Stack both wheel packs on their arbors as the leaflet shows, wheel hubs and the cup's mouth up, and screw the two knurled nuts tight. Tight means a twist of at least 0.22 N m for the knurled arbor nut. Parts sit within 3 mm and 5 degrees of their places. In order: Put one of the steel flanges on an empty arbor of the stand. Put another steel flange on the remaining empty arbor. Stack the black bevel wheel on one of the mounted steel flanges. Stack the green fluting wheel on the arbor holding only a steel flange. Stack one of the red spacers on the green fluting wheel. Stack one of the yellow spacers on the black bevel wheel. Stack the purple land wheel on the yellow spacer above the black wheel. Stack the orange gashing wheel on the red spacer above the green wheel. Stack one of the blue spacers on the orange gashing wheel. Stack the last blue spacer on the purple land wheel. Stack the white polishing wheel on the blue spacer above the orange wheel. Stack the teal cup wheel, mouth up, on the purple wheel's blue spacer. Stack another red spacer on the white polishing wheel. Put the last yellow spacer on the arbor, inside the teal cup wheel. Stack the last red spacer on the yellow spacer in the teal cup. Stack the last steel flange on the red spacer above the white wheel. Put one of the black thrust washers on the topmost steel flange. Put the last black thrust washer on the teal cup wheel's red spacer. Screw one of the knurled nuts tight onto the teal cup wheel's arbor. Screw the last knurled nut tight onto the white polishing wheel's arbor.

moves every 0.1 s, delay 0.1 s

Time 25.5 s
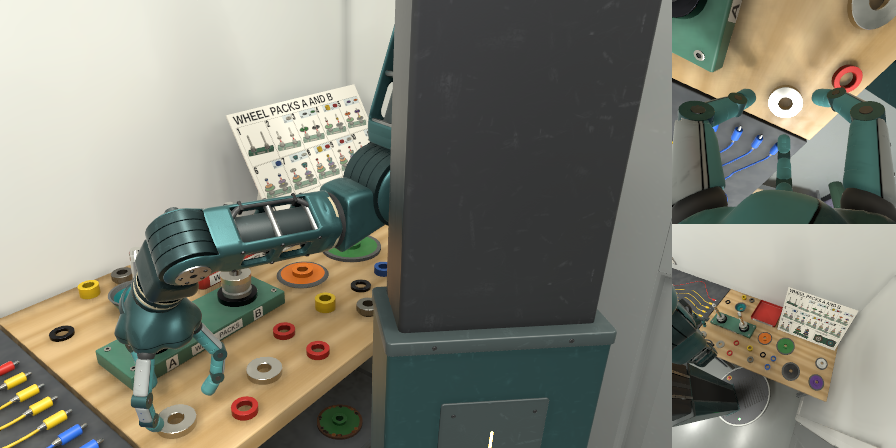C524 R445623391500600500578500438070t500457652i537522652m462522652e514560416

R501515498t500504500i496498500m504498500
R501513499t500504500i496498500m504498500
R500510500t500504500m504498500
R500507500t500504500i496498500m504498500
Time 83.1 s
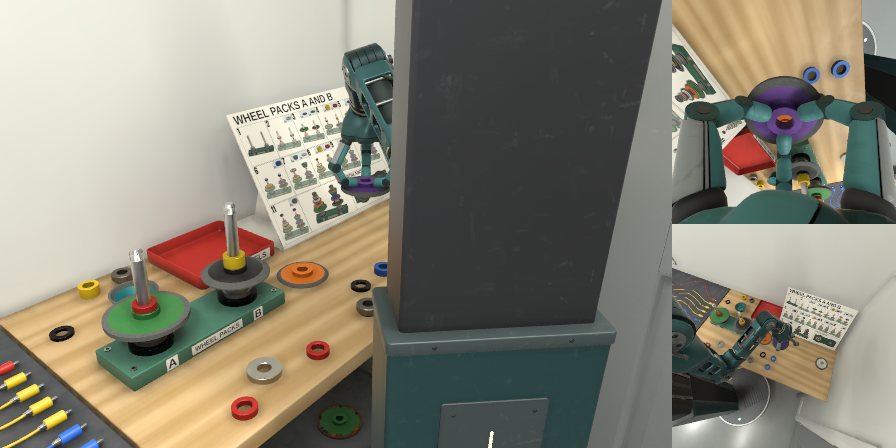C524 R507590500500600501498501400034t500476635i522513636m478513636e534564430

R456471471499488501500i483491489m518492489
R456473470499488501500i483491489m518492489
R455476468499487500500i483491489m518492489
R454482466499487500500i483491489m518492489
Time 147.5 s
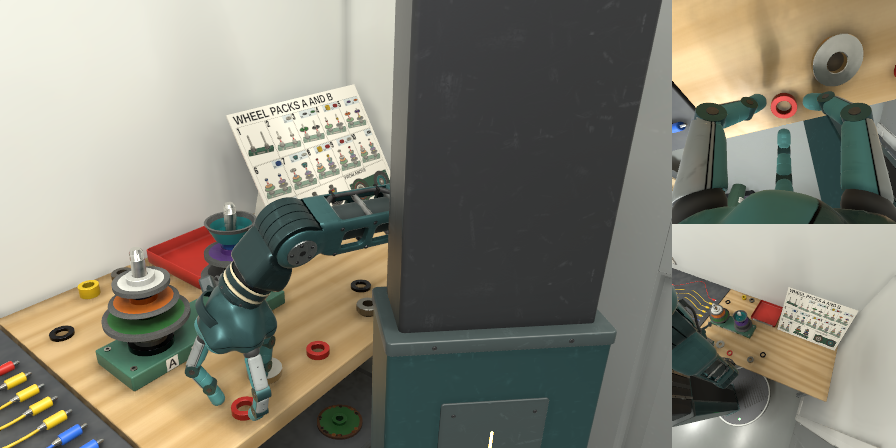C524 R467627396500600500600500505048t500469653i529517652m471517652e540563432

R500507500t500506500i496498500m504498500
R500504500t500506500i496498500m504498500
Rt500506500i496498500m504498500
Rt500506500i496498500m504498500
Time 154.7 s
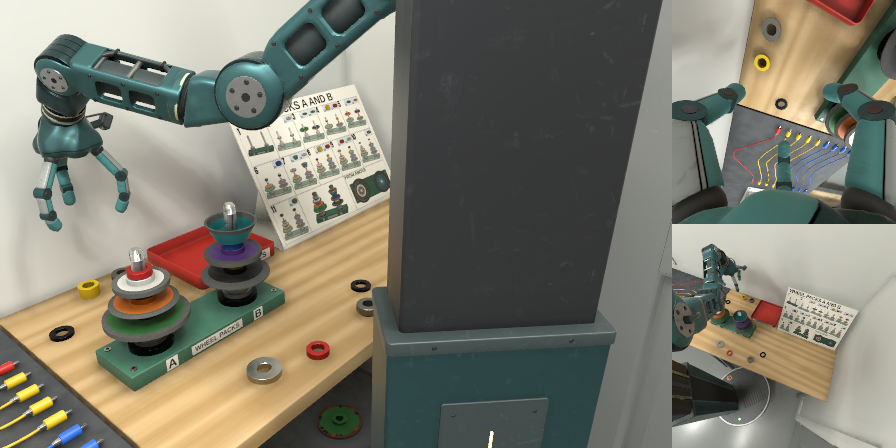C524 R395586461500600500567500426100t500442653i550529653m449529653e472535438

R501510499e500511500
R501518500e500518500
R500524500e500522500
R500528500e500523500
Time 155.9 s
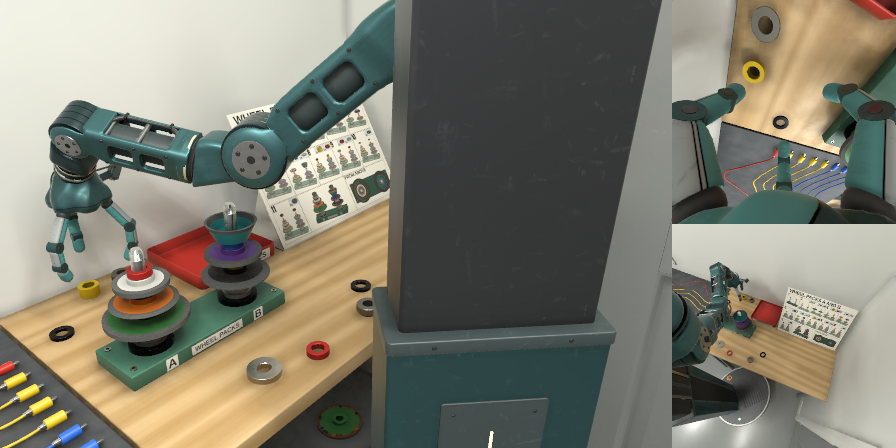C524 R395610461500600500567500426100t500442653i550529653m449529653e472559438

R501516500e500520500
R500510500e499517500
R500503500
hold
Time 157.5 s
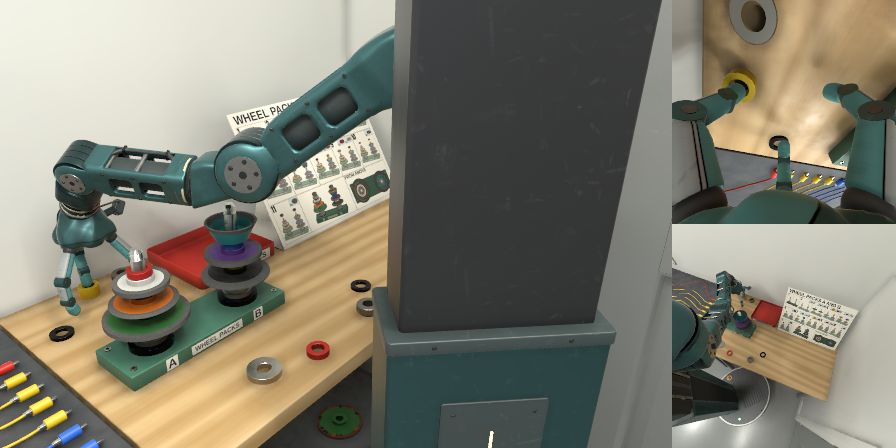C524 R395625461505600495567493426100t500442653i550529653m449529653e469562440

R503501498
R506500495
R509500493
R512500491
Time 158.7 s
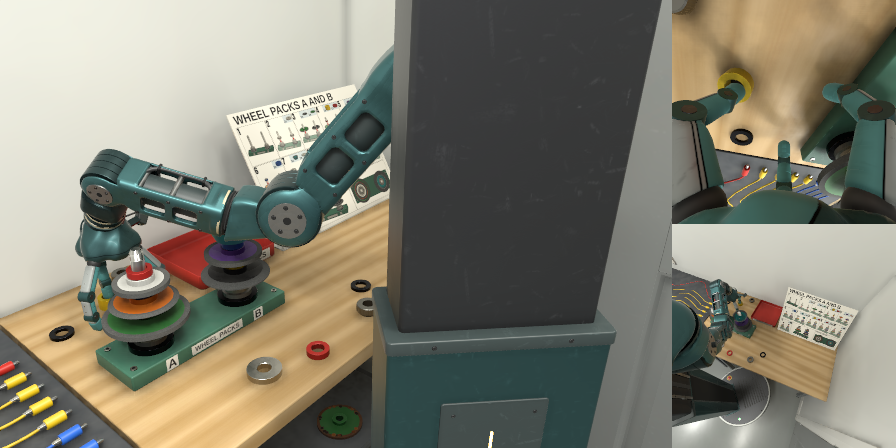C524 R410625449504600495567494426101t500442653i550529653m449529653e484577433

R510500492
R507500494
R504500496
hold
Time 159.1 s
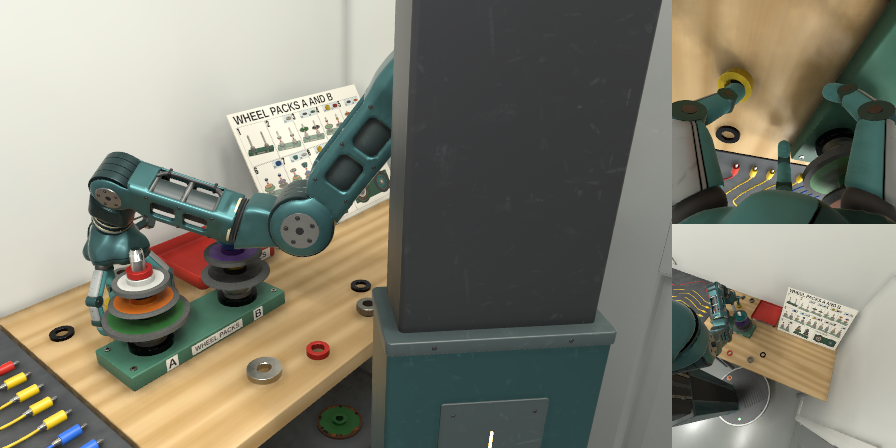C524 R413625447505600495567493426101t500442653i550529653m449529653e487579432

R501500500
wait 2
Rt500501500
R499497501t500507500i495497500m505497500
R499494501t500512500i490494500m510494500
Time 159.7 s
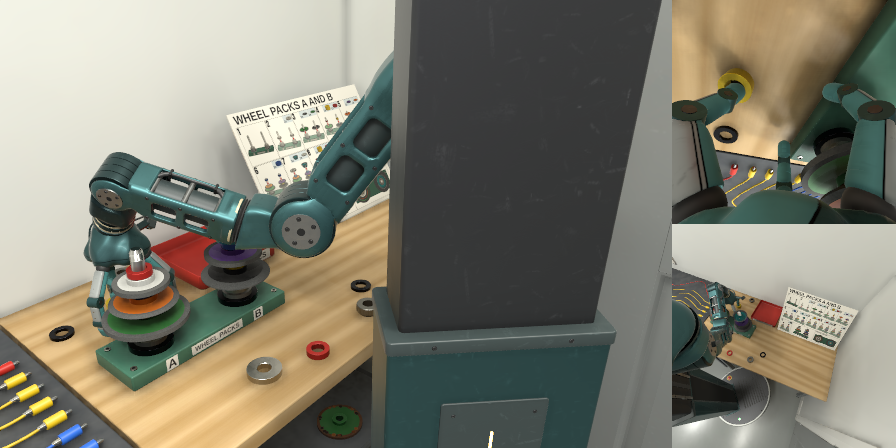C524 R413625447505600495567493426100t500442652i550529653m449529653e487579432

R499490501501500501500t500511500i490494500m510494500
R500488500t500511500i490494500m510494500
R500486499502500502500t500502500i498499500m503499500
R500485500503500503500t500505499i493496499m507496499
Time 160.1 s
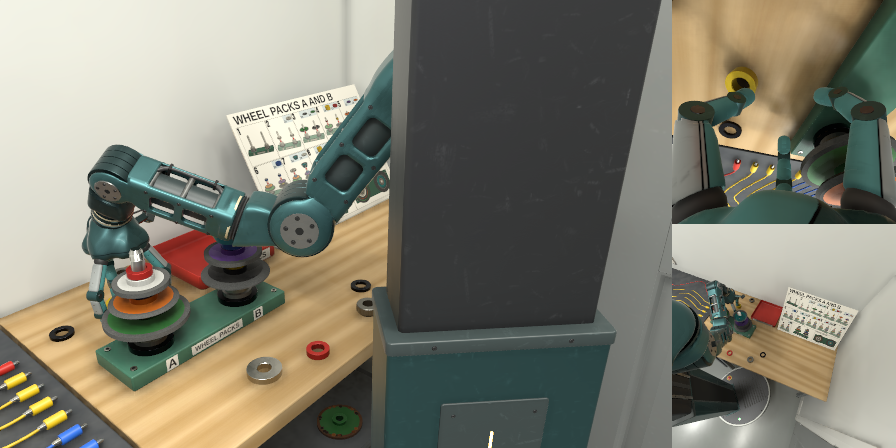C524 R413621447504600496567495426073t500456653i539523653m460523653e487579432

R495484506503500502500t500502500i498499500m502499500
R489484513502500501500t500505500i496497500m504497500
R484489519501500501500t500503500i496497500m505497500
R483496520t500510498i487492497m513492497
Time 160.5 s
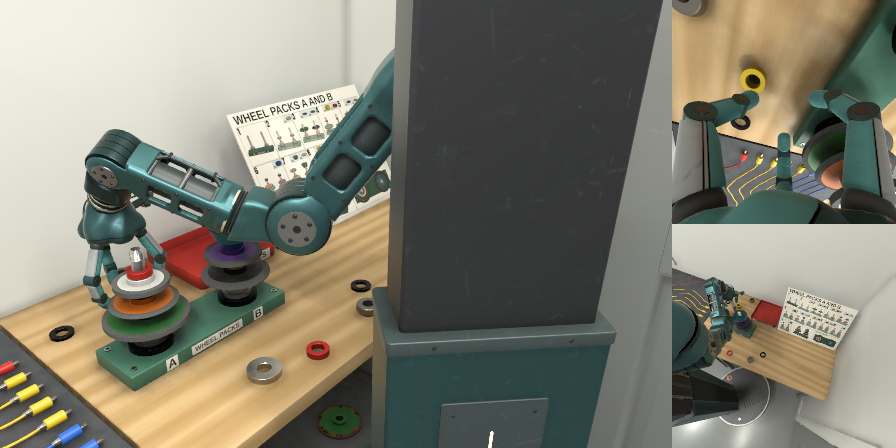C524 R410614450501600500567499426065t500460652i535520652m464521652e483576433

R485504518t500501500i498499500m501499500
R488509514i502501501
R493512509
R496512505
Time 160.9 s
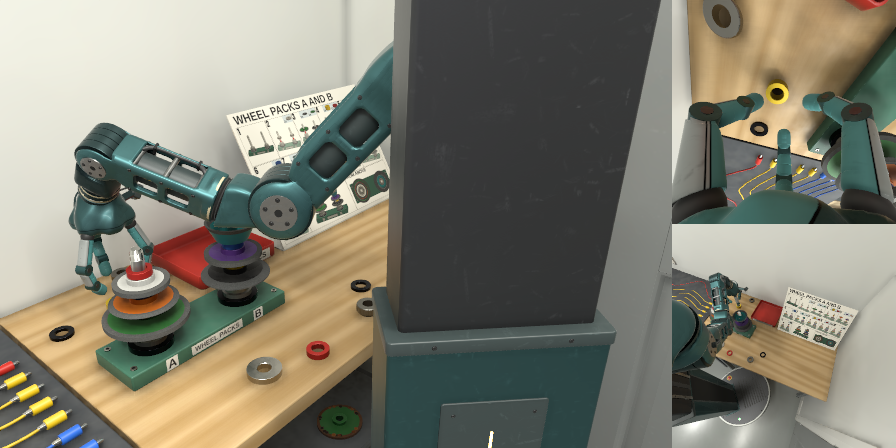C524 R404616457501600500567499426058t500462652i532518652m468519652e479573436

R498508503
hold
hold
hold
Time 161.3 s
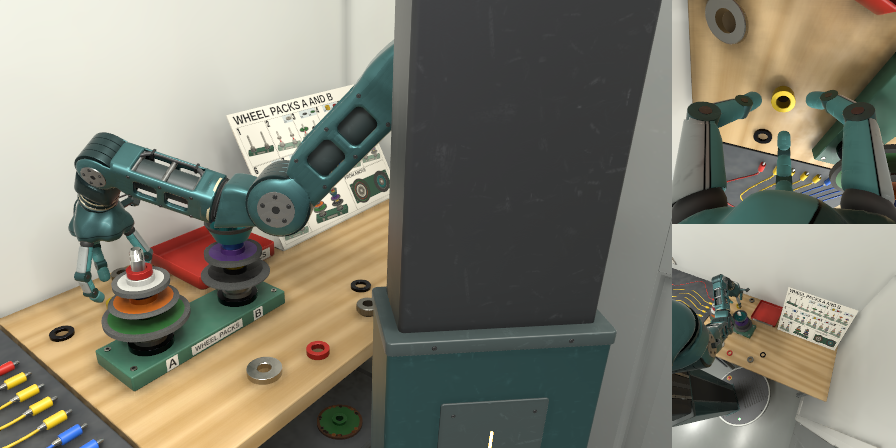C524 R403619458500600500567500426060t500462652i533519653m467519652e479573436

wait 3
R500506500t500505500i495497500m504498500
R500512499
R500516499i495497500m504498500
R500515500t500505500i495497500m504498500
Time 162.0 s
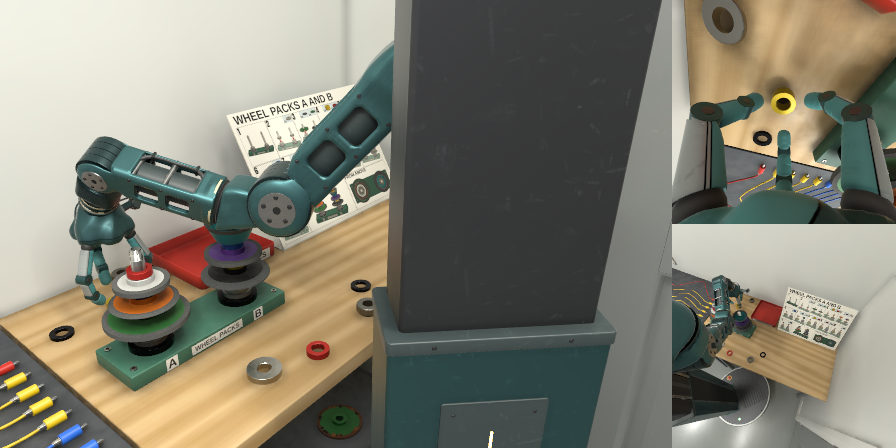C524 R403622458500600500567500426052t500466652i529517653m470518652e480573436

R500513500i495497500m504498500
R500511500t500504500i495497500m504498500
R500507500t500504500i495497499m504498500
R500504500t500504500i495497499m504498500
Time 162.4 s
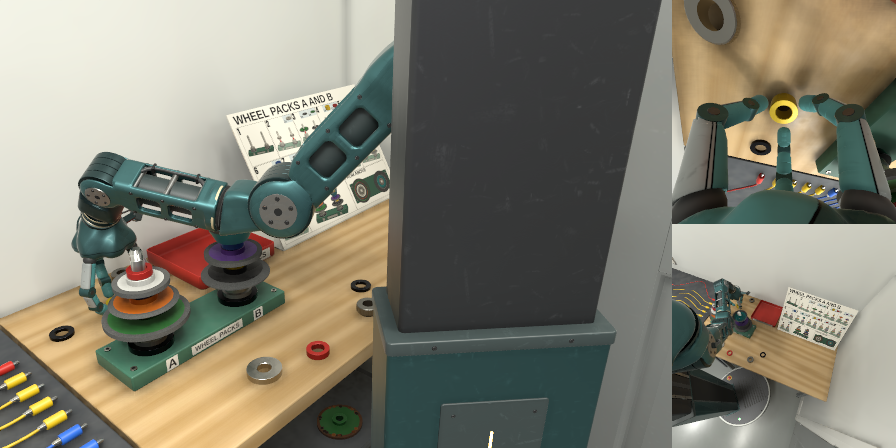C524 R403627458500600500567500426042t500471652i524514653m474515652e480573436

Rt500504500i495497500m504498500
Rt500504500m504498500
Rt500505500i496498500m504498500
Rt500502499i496498498m503498499
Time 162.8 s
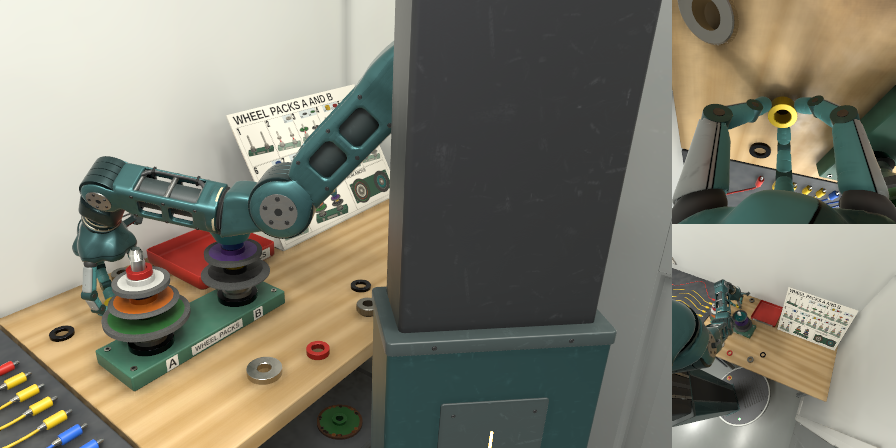C524 R403628458500600500567500426033t500475653i520511653m477513653e480573436

Rt500508496i488493494m511494495
Rt500511495i485491492m515491493
Rm514492493
hold
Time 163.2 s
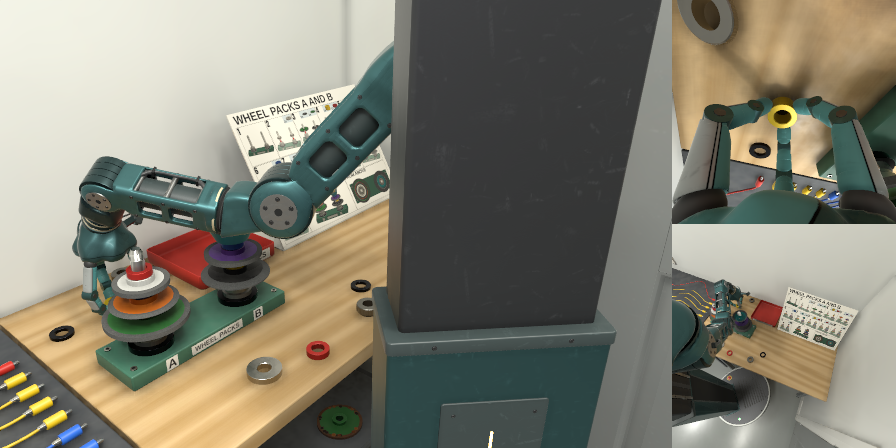C524 R403628458500600500567500426030t500476652i518511652m479512652e480573436

hold
R501498500
R500493500e500493500
R500485500e500484500
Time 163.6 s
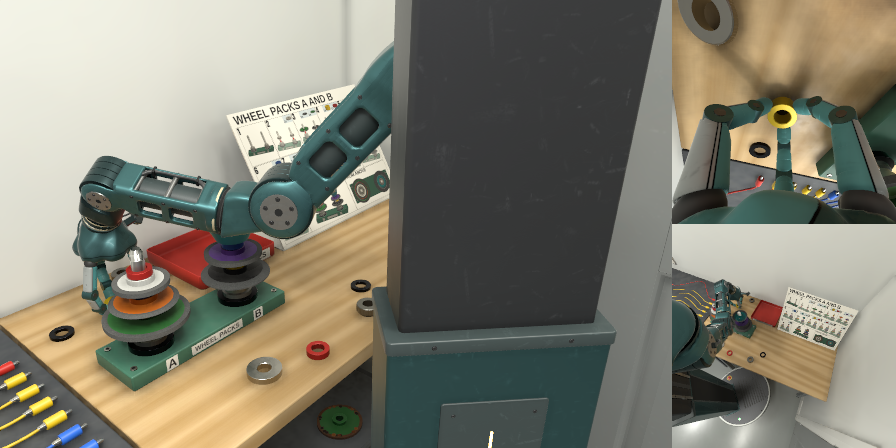C524 R403627458500600500567500426030t500476652i518511652m479512652e480573436

R500477500e500478500
R501472500e500477500
R500472500e500477500
R500476500e499477500
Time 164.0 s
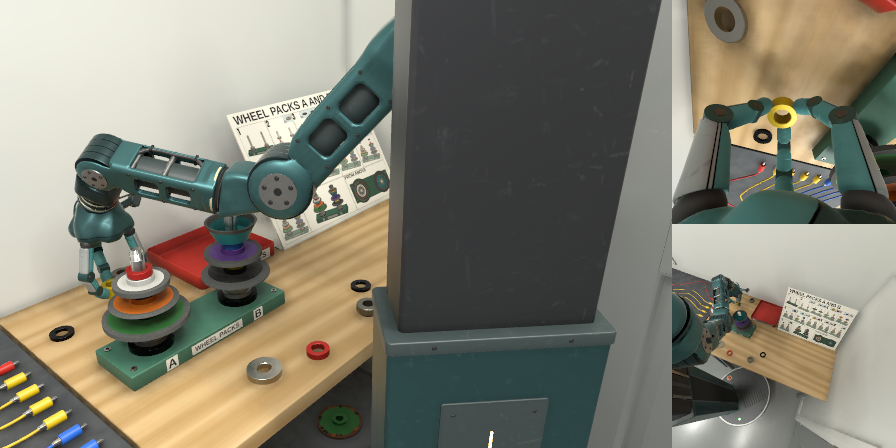C524 R403616458500600500567500426030t500476652i518511652m479512652e480564436

R500478500e500478500
R500479500e500479500
R500479500e500479500
R501480500e500479500
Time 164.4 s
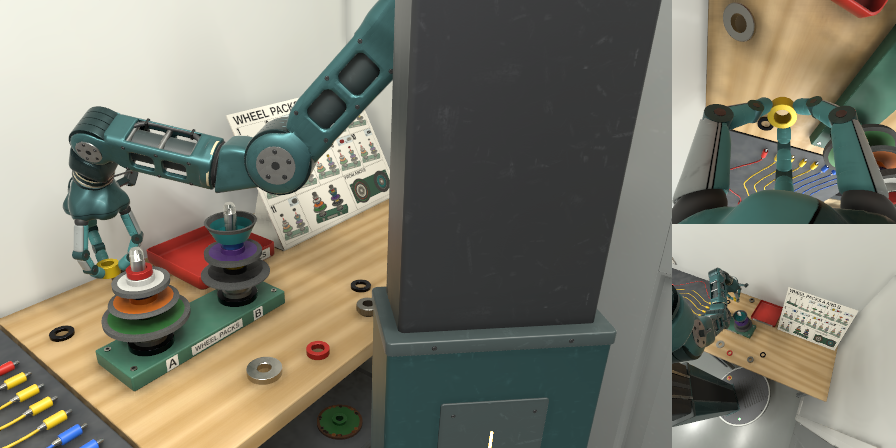C524 R403608458500600500567500426030t500476652i518511652m479512652e480555436

R501479500e500478500
R500483500e500478500
R500489500e500483500
hold
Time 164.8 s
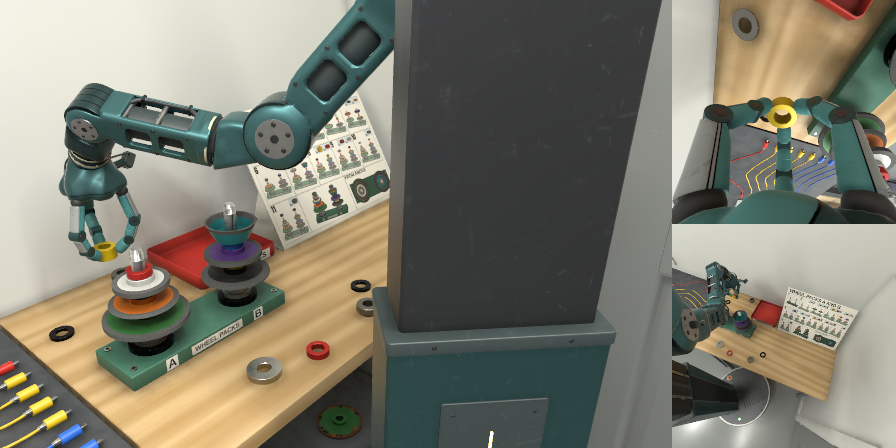C524 R403601458500600500567500426030t500476652i518511652m479512652e480546436

hold
hold
hold
hold
R502490500
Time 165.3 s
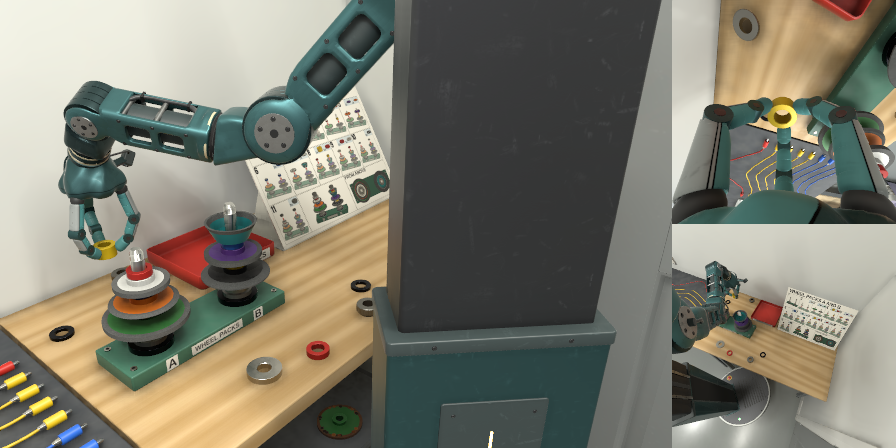C524 R403601458500600500567500426030t500476652i518511652m479512652e480546436

R505479500
R513467500500499501500
R521460500t500512495i486491492m514491493
R530458500500498500500m514491493
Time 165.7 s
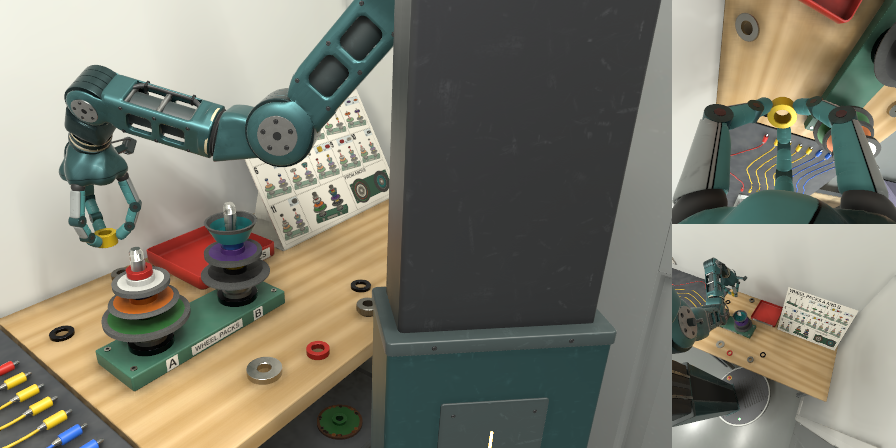C524 R406591458499600500568501427030t500476652i518511652m479512652e484549436

R538461500500498499500t500513495i484490492m516490492
R547469499500498499500t500515494i482489491m518489491
R552477499i482488490m519488490
R556486499t500515493i481488489m519488490
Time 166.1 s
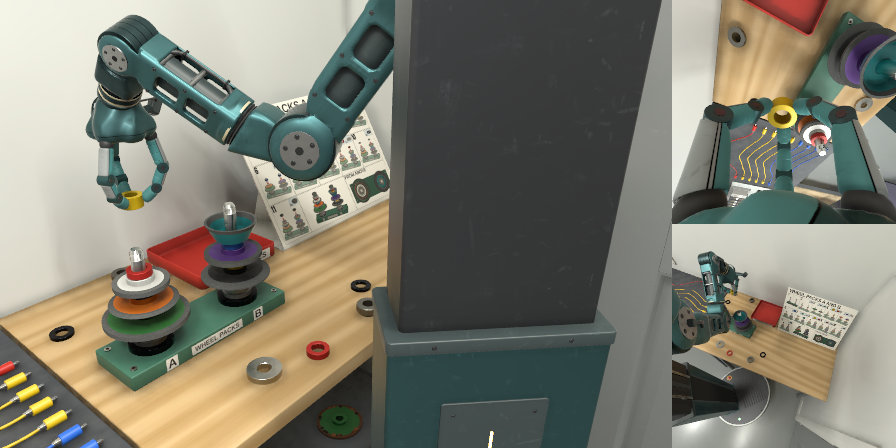C524 R423577458499600500570501428030t500476652i518510652m479512652e493555436

R558492499500499498500i482488489m519488490
R557496499
R552499499
R540502500
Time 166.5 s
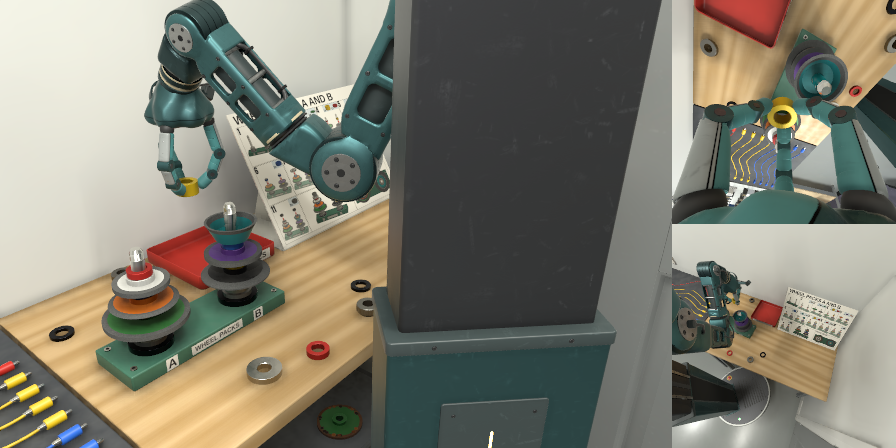C524 R445573458499600501570501429030t500476652i518510652m479512652e507562435

R527504500
R513503500t500513495i485490492m516490492
R504502500t500510496i488492494m513491494
Ri488492494m513491494
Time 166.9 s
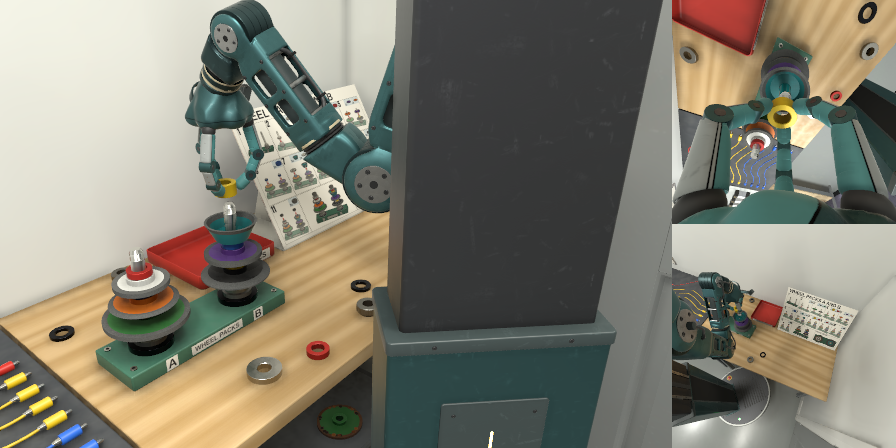C524 R455575458500600500570501429030t500476652i518510652m479512652e513563434

Ri488492494m513491494
R500501500i487492494m513491494
R502506499
R502512499
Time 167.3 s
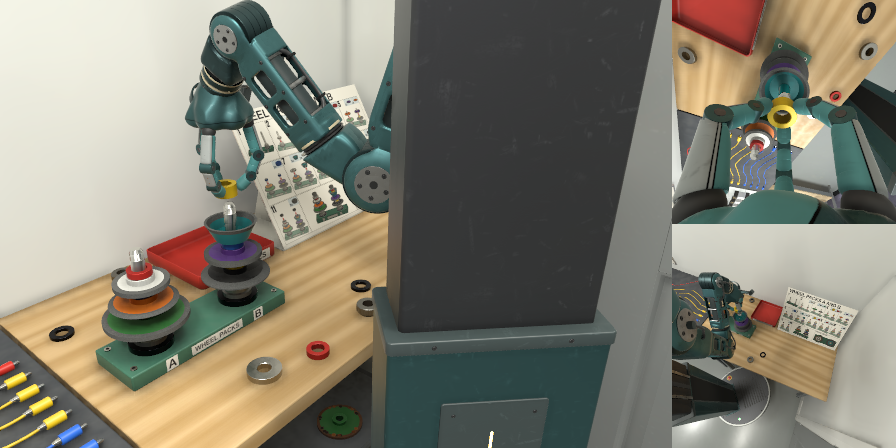C524 R455575458500600500570500429030t500476652i518511652m479512652e514564434

R502515499
R501516500
R500518500
R500520500t500511496i486491493m514491493
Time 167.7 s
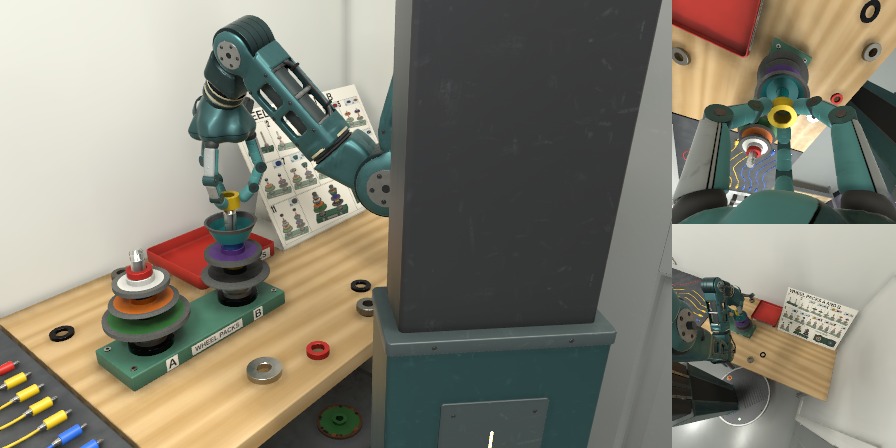C524 R456581458500600500570500429030t500476652i518511652m479512652e519565433

R500518500i487491493m513491494
R500513499i486491492m514491493
R500507499i487491494m513491494
Ri487491494m513491494
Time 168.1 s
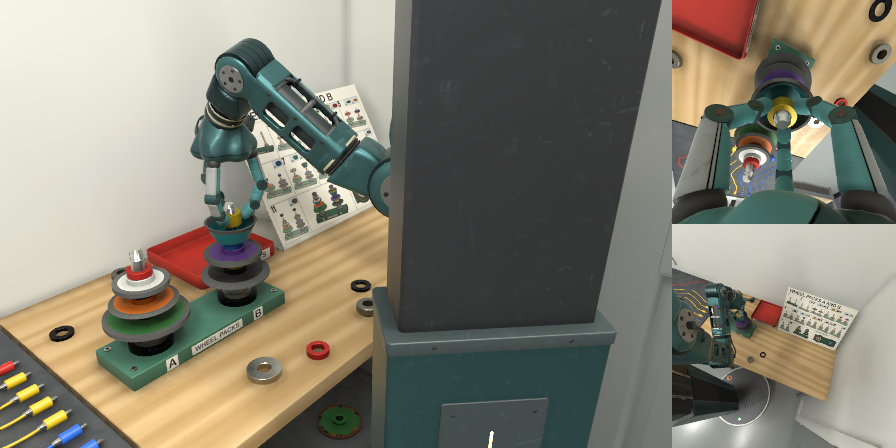C524 R456588458500600500570500429030t500475652i518510652m479512652e522565432

Rt500513495i486490493m515490493
Rt500511496i487491493m513491494
Rt500508497i490493495m510493496
R500499500t500503499i497498499m503498499
R500497500t500499500i501500500m499500500
R500490500t500499500i501501500
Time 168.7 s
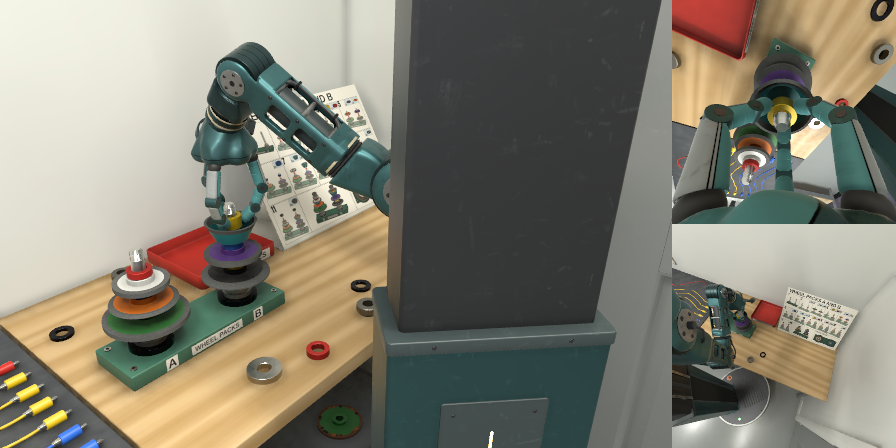C524 R456588458500600500570500429032t500475652i519511653m478513652e522565432

R500482499t500498500i501501500m499501500
R502475495500498500500t500498500i502501500m498501500
R504472490500497500500t500494500i506504500m495503500
R507474482500495500500t500489500i512507500m490506500
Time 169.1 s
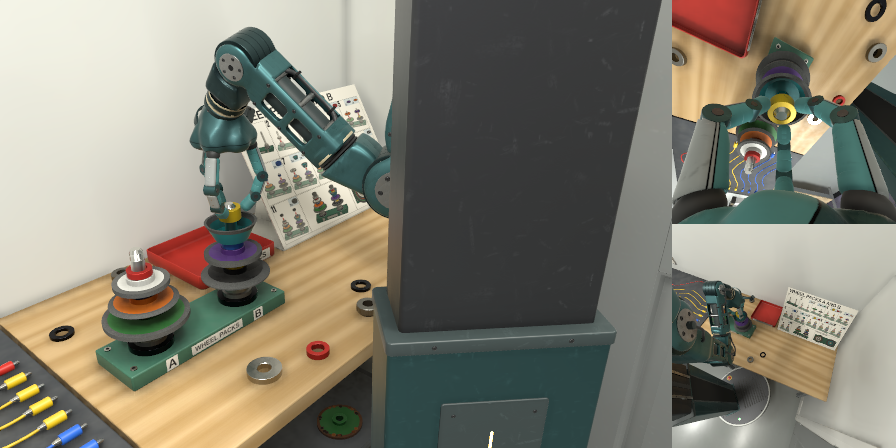C524 R456580457500600501572501430037t500472652i521512653m476514652e518565433

R511480476499494500500i512507500
R516491470499494500500
R519503467500495500500
R523517466500494499500
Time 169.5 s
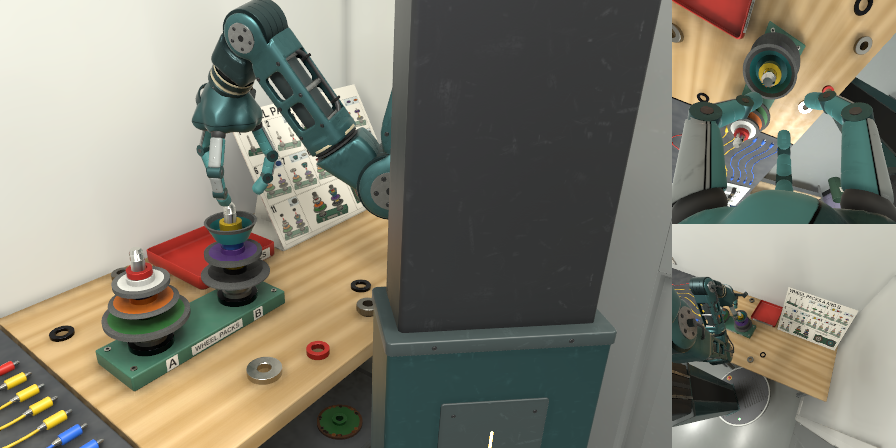C524 R461574447499600500577501436060t500462653i533519653m467519652e521565430

R526528469500493499500
R528536473499492500500
R528540478499491500500
R529543483499491500500
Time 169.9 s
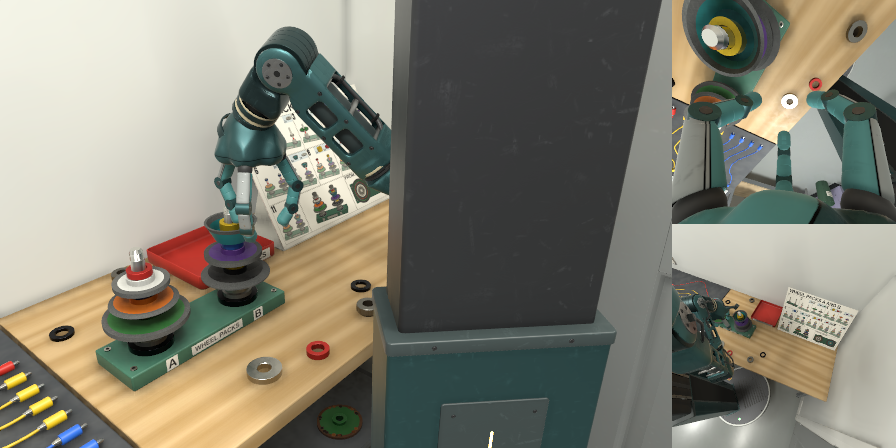C524 R472586435500600501583501444061t500462653i534520653m467519652e544566430

R529545486499491500500
R528546488499491500500
R526546490500492500500
R522544492500493501500
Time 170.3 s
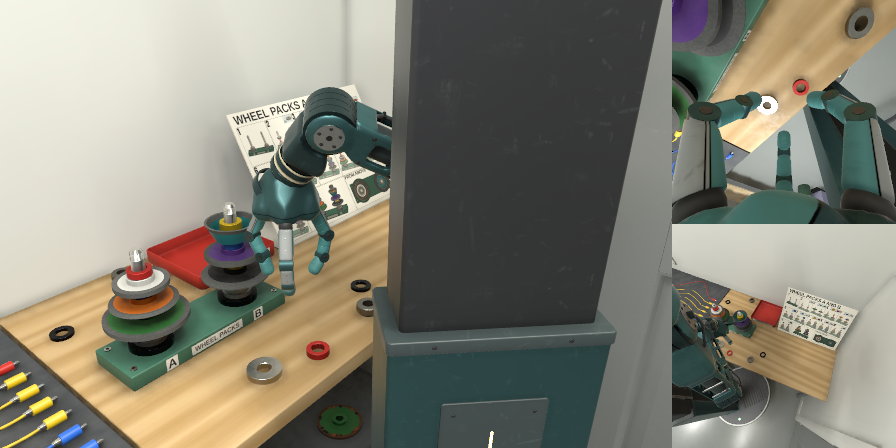C524 R484604429500600500589500455061t500462653i534520653m467519652e564561436

R518540493500494501500
R512531496499496500500
R506521498
R502511499
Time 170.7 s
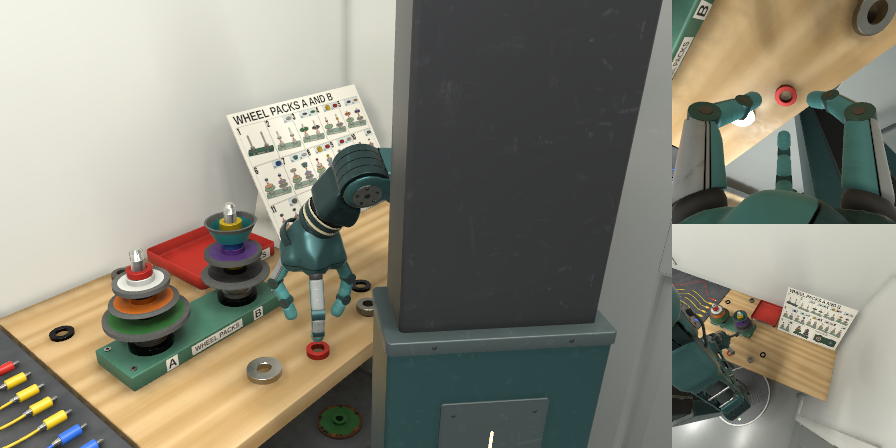C524 R490619427500600500592500462061t500462653i534520653m467519652e570558439

hold
hold
hold
hold
hold
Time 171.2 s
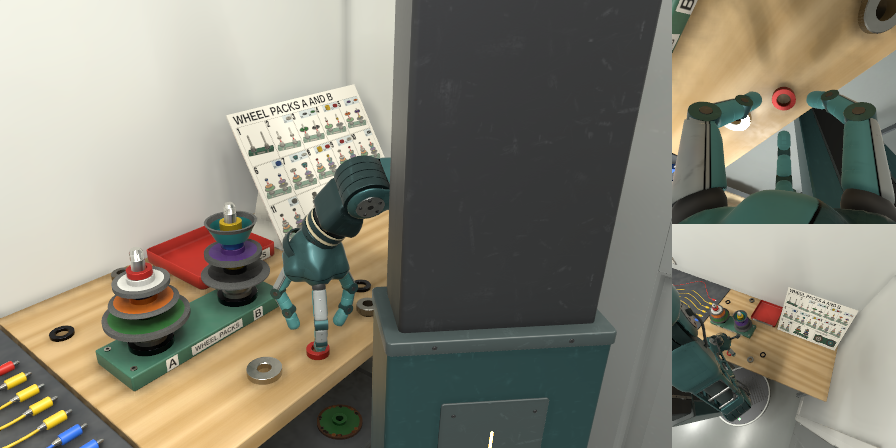C524 R491621427500600500592500462061t500462653i534520653m467519652e570558440

hold
R500506500t500505500i495497500m504497500
R500513500
R500516501t500505500i495497500
R499515501t500505500i495497500m504498500
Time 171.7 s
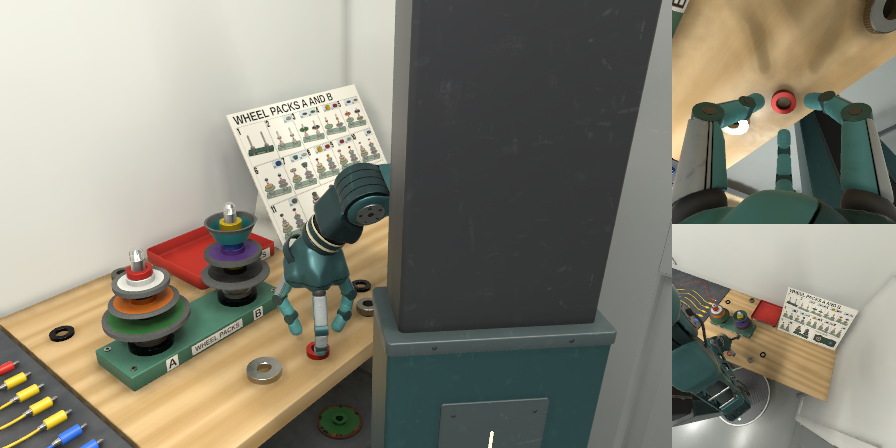C524 R490625427500600500592500462051t500466652i529517653m470517652e569558439

R500513500t500505500i495497500m504498500
R500511500t500505500i495497500m504498500
R500507500t500505500i495497500m504498500
R500504500t500505500i495497500m504498500
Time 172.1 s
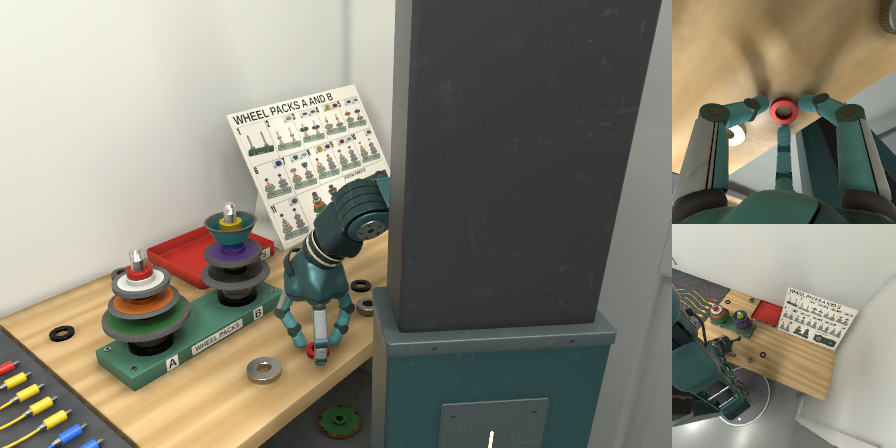C524 R490629427500600500592500462040t500473652i524514653m475515652e569559439

Rt500505500i495497500m504498500
Rt500505500i495497500m504498500
Rt500502500i498499500m504497500
Rt500504499i495497498m505497498
Rt500510495i487492493m513493494
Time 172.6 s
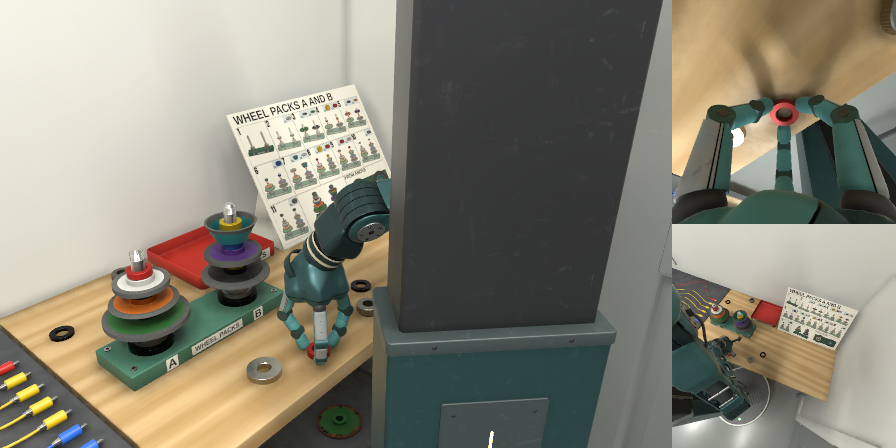C524 R490629427500600500592500462033t500476653i521512653m478513653e569559439

Rt500516493i480488489m519489490
Rt500516492i479488488m520489489
Rt500515493i480488489
hold
R500501500
R500500500
R500493500
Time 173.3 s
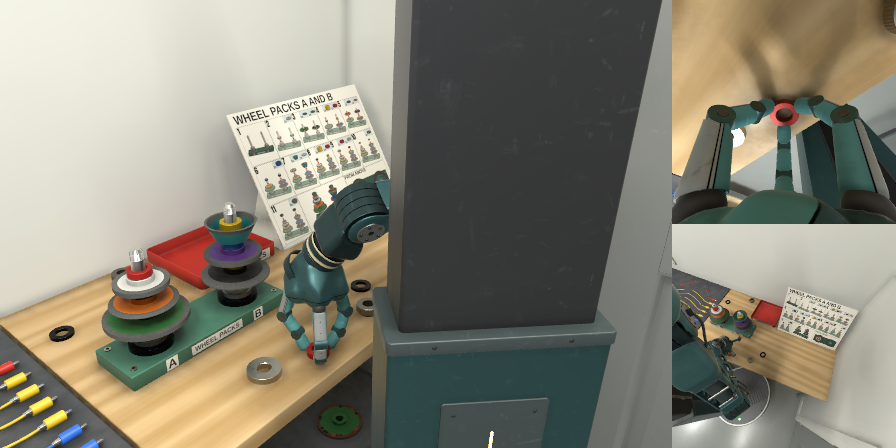C524 R490630427500600500592500462030t500478652i520511652m479512652e569559439

R499484500
R494471501500503500500
R489462502500506500500
R482454503501509500500
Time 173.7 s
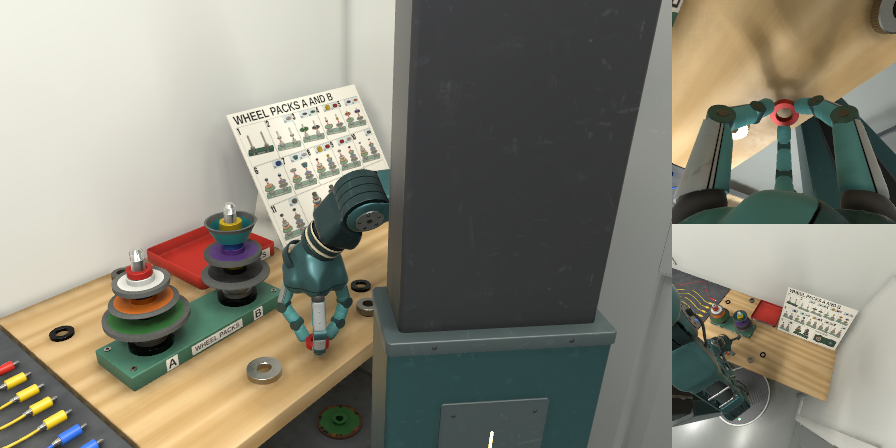C524 R489621427500600500591500459030t500478652i520511652m479512652e568559438

R479450504501511500500
R476448505500510500500
R475449507500508500500
R473450509500505499500
